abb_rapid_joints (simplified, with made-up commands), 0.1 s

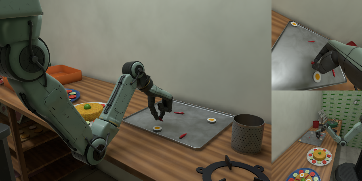R joints 9 23 114 -18 -103 21, 638 -131 50, 0 0 -100, 78 -63 0, 0, tips 20 43 148, 22 65 150, 8 53 85, -13 50 75. Torso joints 523. Base. Camera -354 -586 547, 82 47 -33, 49 -87 -4
MoveAbsJ [8.6,22.7,113.9,-18.2,-102.6,20.7], v10, fine, tool0;
g_MoveTo 0.0;
Set_thumb [19.5,43.0,148.1];
Set_index [22.0,65.4,149.9];
Set_middle [7.7,52.6,84.5];
Set_ring [-13.4,49.5,75.3];
Set_torso [523.4];
Set_base [0.0,0.0,0.0];

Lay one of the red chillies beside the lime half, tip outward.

MoveAbsJ [5.6,21.7,117.1,-14.8,-103.6,16.1], v300, fine, tool0;
Set_thumb [19.8,45.2,147.5];
Set_index [22.1,63.3,148.9];
Set_middle [7.6,52.7,84.8];
Set_ring [-13.4,49.6,75.3];
Set_base [0.2,0.0,0.0];
